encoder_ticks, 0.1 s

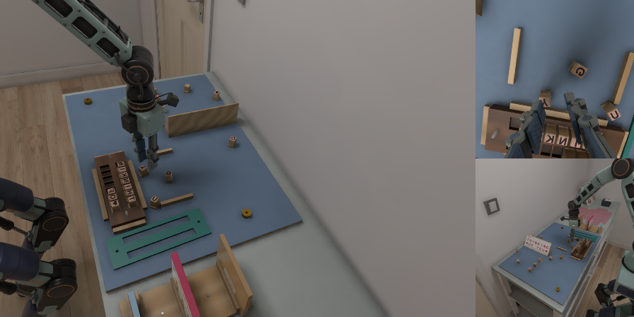R joints 16 28 0 110 -1 42 -42, 468 -128 91, -1 -1 -100, 44 -90 0, 31. Torso joints 336. Base. Camera 351 -778 781, 37 59 -72, 90 -42 11
2230,2372,2049,3299,2038,2528,1573,31,336,0,0,2048

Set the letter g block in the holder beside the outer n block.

2193,2404,1993,3251,2079,2540,1761,31,336,0,0,2048
